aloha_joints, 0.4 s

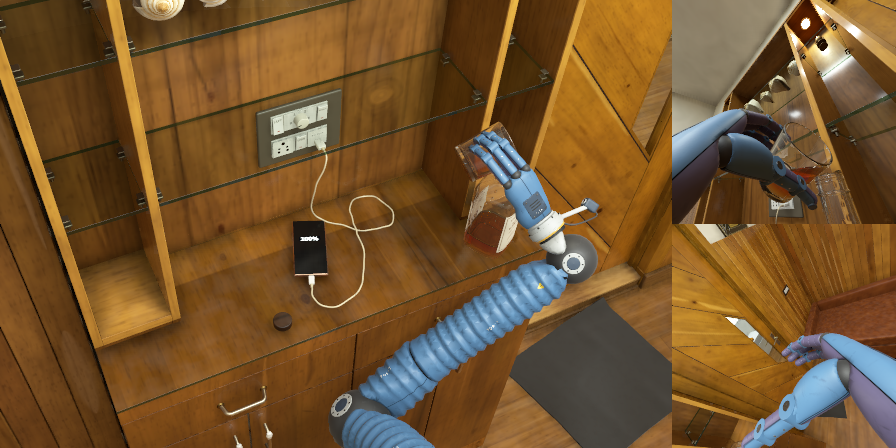R joints 113 43 -56 122 -110 90 -29, 574 -56 555, 51 81 -30, 76 -59 -27, 116, tips 15 -27 139, 23 111 142, 6 111 142, -11 111 137. L joints 41 39 -26 120 -64 -91 71, 704 477 270, 61 78 -10, 24 -30 -92, 79, tips 14 8 143, 22 -86 143, 6 -86 143, -11 -84 138. Torso joints 347. Camera -402 411 1331, 62 19 -76, 33 -94 3
[0.712, 0.687, -0.447, 2.094, -1.125, -1.591, 1.241, 0.68, 0.014, 0.008, 0.143, 0.022, -0.086, 0.143, 0.006, -0.086, 0.143, -0.011, -0.084, 0.138, 1.970, 0.753, -0.976, 2.135, -1.928, 1.575, -0.504, 1.00, 0.015, -0.027, 0.139, 0.023, 0.111, 0.142, 0.006, 0.111, 0.142, -0.011, 0.111, 0.137, 0.347]

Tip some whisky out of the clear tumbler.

[0.711, 0.663, -0.427, 2.091, -1.131, -1.613, 1.276, 0.56, 0.015, -0.012, 0.147, 0.022, -0.072, 0.141, 0.006, -0.078, 0.142, -0.010, -0.081, 0.137, 1.970, 0.753, -0.976, 2.135, -1.928, 1.575, -0.504, 1.00, 0.015, -0.027, 0.139, 0.023, 0.111, 0.142, 0.006, 0.111, 0.142, -0.011, 0.111, 0.137, 0.348]
